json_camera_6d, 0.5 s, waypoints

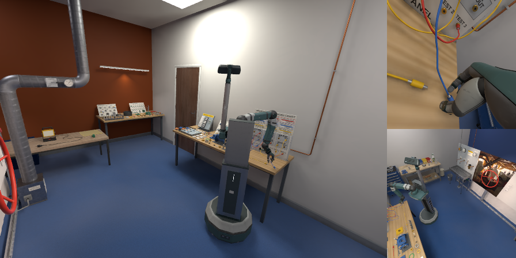R 909 388 1912, -4 99 16, 96 -1 28, 13, tips 15 27 124, 15 67 126, 6 44 74. Base. Camera 1711, 5 -96 -28
{"arm": {"position": [0.909, 0.388, 1.912], "rotation": [-0.282, -0.168, 0.945, 0.959, -0.009, 0.285], "gripper": 0.013, "thumb": [0.015, 0.027, 0.124], "index": [0.015, 0.067, 0.126], "middle": [0.006, 0.044, 0.074]}, "base": [0.000, 0.000, 0.000]}

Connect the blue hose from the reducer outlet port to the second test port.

{"arm": {"position": [0.911, 0.394, 1.912], "rotation": [-0.242, -0.190, 0.951, 0.969, -0.001, 0.247], "gripper": 0.013, "thumb": [0.015, 0.026, 0.124], "index": [0.015, 0.067, 0.126], "middle": [0.006, 0.044, 0.074]}, "base": [0.000, 0.000, 0.000]}
